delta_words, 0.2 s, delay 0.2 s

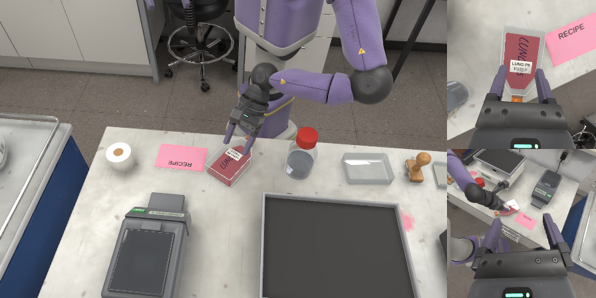R -116 391 693, 32 45 -83, -87 -20 -45, 68. L 33 670 532, -34 83 -44, -79 0 61, 47. Camera 733, 0 79 61, 100 0 0

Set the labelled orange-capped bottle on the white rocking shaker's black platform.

R right 1 L right 31 up 4 away 41 tipnear 4 tipleft 3 close 3
